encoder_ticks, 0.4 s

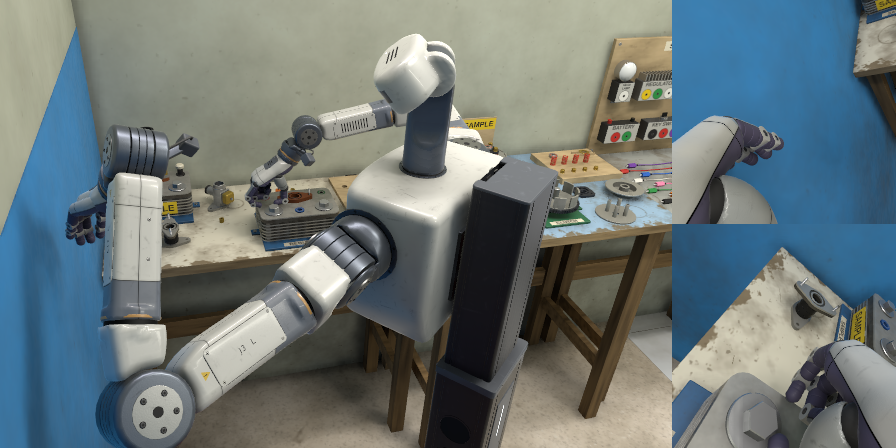R joints 93 55 -104 103 92 -42 -4, 563 -186 82, 0 0 -100, 64 77 0, 16, tips 17 25 106, 17 69 108, 7 43 74, -10 40 66, -22 39 60. L joints 25 80 26 127 92 -106 32, 366 389 339, 0 0 -100, -100 4 0, 96, tips 15 12 123, 21 -106 124, 4 -106 125, -13 -107 122, -28 -104 102. Torso joints 655. Base. Camera -361 863 879, 48 -71 -52, -82 -58 3
3104,2677,870,3217,3090,1575,2000,16,17,25,106,17,69,108,7,43,74,-10,40,66,-22,39,60,2335,2961,2348,3490,3096,839,2414,96,15,12,123,21,-106,124,4,-106,125,-13,-107,122,-28,-104,102,655,0,0,2048

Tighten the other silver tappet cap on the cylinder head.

3120,2709,842,3313,3011,1586,2097,16,17,25,106,17,70,108,7,44,73,-10,40,65,-21,39,60,2326,2936,2367,3495,3084,819,2408,96,15,12,123,21,-106,124,4,-106,125,-13,-107,122,-28,-104,102,659,0,0,2048
